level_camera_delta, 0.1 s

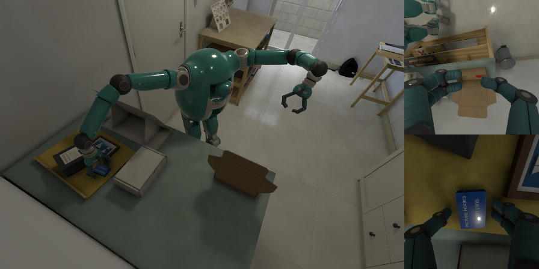R -471 914 520, 0 100 -1, 35 0 94, 73, tips 0 -45 145, 12 45 147, -12 45 147. L 519 655 779, -34 91 -26, 73 7 -68, 30, tips 0 24 129, 12 -23 131, -12 -23 131. Base. Camera 1794, 5 75 66, 100 -7 0

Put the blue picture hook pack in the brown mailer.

R501503499500500500498t500502500i500498500m500498500 L500500500500500500501t500500500i500500500m500500500 B500500500
